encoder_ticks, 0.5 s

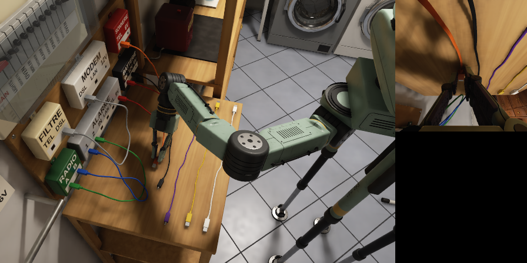R joints -49 104 99 102 -78 -104 -136, 744 131 35, 5 57 -82, -100 8 0, 14. Torso joints 599. Base. Camera 540 638 873, 9 -60 -79, -97 -22 6
1488,3235,3174,3213,1161,866,504,14,599,0,0,2048

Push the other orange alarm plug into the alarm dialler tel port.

1424,3304,3082,3308,1171,942,737,0,598,0,0,2048
